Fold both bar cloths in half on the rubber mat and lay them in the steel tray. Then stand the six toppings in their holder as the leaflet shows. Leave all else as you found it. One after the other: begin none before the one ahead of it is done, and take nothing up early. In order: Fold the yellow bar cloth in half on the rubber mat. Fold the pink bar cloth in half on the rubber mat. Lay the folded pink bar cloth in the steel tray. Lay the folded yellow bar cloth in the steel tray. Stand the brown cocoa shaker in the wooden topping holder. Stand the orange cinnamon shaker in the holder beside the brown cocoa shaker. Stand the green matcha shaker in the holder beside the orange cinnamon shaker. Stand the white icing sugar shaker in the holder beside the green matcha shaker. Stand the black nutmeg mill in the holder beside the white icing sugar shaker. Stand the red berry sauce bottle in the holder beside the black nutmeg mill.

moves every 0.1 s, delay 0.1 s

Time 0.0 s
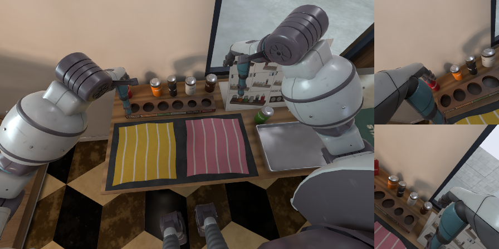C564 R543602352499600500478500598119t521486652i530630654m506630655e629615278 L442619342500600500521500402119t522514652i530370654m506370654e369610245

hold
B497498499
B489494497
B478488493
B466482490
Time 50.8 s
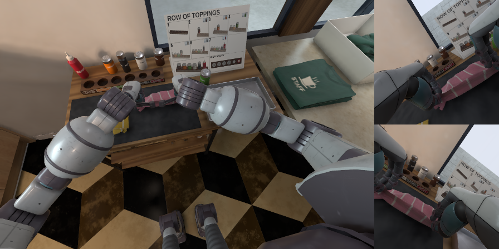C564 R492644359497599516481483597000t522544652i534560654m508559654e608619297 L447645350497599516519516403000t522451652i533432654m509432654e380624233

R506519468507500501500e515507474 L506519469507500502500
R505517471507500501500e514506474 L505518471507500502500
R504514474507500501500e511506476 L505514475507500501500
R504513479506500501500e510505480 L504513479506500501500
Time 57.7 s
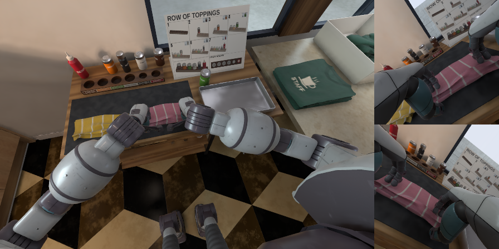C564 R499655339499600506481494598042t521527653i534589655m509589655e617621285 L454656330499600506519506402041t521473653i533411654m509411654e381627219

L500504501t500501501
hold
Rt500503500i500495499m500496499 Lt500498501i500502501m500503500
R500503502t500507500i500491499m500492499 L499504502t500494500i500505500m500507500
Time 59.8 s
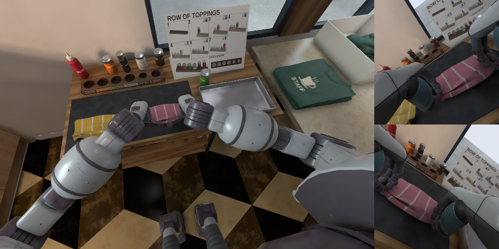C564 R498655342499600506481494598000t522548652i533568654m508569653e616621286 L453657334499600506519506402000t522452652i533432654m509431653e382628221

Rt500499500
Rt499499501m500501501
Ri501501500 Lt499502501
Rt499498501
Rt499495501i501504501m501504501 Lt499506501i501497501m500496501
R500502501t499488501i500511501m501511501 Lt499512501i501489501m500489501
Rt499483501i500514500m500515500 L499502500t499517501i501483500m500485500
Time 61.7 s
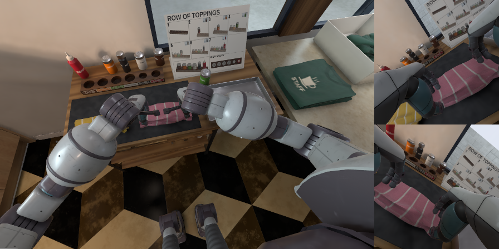C564 R498647344501600496481504598036t521530653i534586655m509586654e612619293 L453649334501600496519496402037t521471653i533414655m509414655e382626230

R500500500
hold
hold
R501503492502500500500t500497500i500503500m500503500 L501503493502500500500t500503500i500497500m500496500
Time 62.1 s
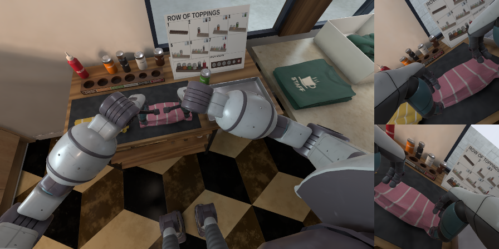C564 R498647344501600495481505598036t521530653i534586655m509586654e612619293 L453648334501600495519495402036t521470653i533414655m509414655e382626230

R503505483504500501500t500495500i500505500m500505500 L502506487504500501500t500505500i500495500m500495500
R505507475506500501500 L504508481506500501500
R505508475506500501500 L505508481507501501500
R504512482505500501500m500501500e511502485 L503511486505500501500
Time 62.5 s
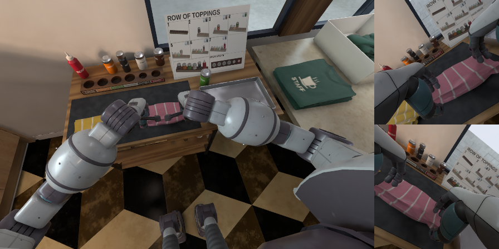C564 R499648338500600500481500598045t521526653i534591655m509590654e615620288 L454650330500600499519499402045t521474653i533409655m509410655e381627224

R502515491e507500491 L501514493
R501515498 L500515499
R499513502 L500513502500500500500
R499508505 L499508504
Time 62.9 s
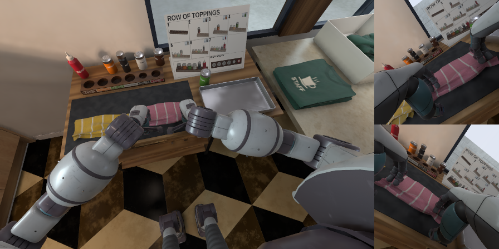C564 R500653334499600504481496598046t521525653i534591655m509591654e618620283 L454655327499600504519504402046t521475653i533409655m509409655e381627218

R498503509 L499503506e499498505
R498501512 L498503509
R497501514 L497503510t501498500
R497501513t500502500 L497503511t501495500
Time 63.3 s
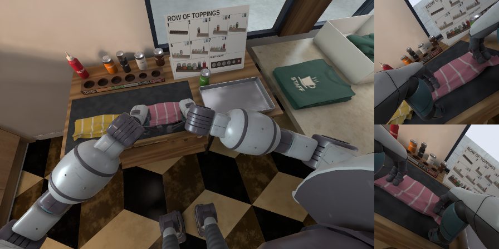C564 R499655337499600504481496598048t521523654i534591655m509591654e617621285 L454657329500600504519504402051t521480653i533408655m509409655e380627220

R497501513 L497503510t501491500
R497501512t500503499 L497503510t501490499
R497502512 L497503509t502489499
Rt500503499 L498503507t501489499
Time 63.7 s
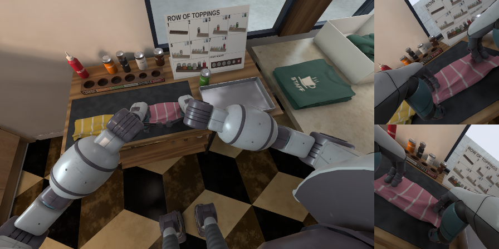C564 R498655342499600504481496598047t521524653i534591655m509591654e615621287 L453657332500600503519503402051t521480654i533408655m509409655e381627222

R500501504t500503500 Lt501490499
R500501502501500500500
Rt500503500 Lt501492499
R500501501 Lt501493499
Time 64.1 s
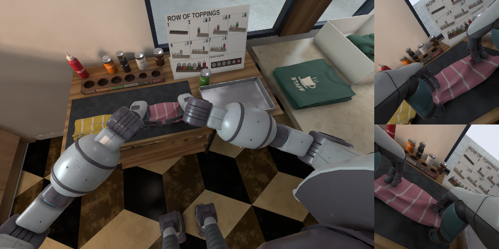C564 R498655343499600504481496598047t521524653i534591655m509591654e615621287 L453657334500600503519503402045t522474653i533408655m509409655e381627223

Rt500504500
hold
Rt500504500i500496500m500497500 Lt500496500i500504500m500504500
R500503500501500500500t500507500i500492500m500493500 L499503500502500501500t500494500i500507500m500507500
Rt500509500i500490500m500490500 L499503499t500491500i500510500m500510500
R501503500502500500500t500513500i500489500m500489500 Lt500489500i500511500m500511500
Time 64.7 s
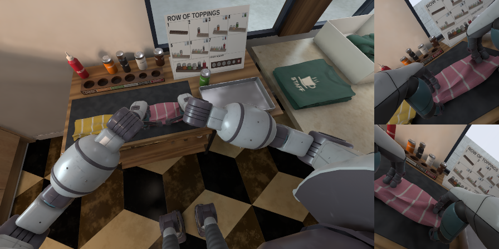C564 R497655343499600504481496598039t521526654i534586655m509586654e615621287 L453657333499600504519504402037t522472653i533414655m509414655e381627222

Rt501513500i500494500m500495500 L499504500502500501500t499488500i500506500m500506500
R501504501t500509499i500494500m500495500 L499504500t499492500i500505500m500505500
R500504501502500500500t500508499m500496500 L499505499t499492499i500504500
Rt500508498i499497499m500498499 L499505500502500500500t500492498i500503499m500502499
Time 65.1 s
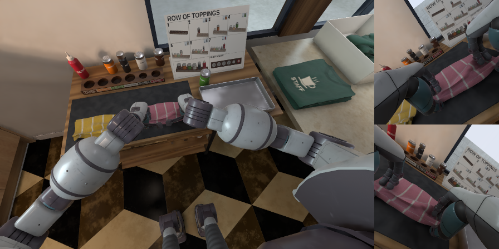C564 R498655343499600505481495598023t521533654i534576655m509577655e615621287 L453656333499600506519506402023t522466654i533423655m509424655e381627222

R500505501502500500500t501518496i499494498m500495498 L499505500t501483496i499506498m500506497
Rt502525493i498490497m499492497 L499505500502500501500t502477493i499509497m500509496
R500504500502500500500m499492497 L499505500
Rt501510497 L499503499502500501500t500491497i500504499m500504499
